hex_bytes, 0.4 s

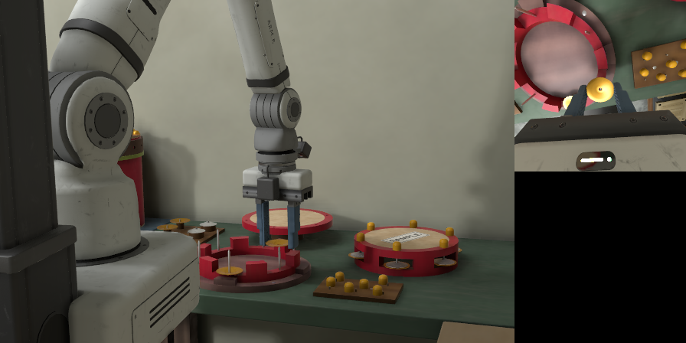R 30 318 1221, 1 100 1, 88 0 -47, 43. Base. Camera 397, 0 16 99, 100 2 0

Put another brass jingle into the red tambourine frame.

7FC80497E800800800A23800800800
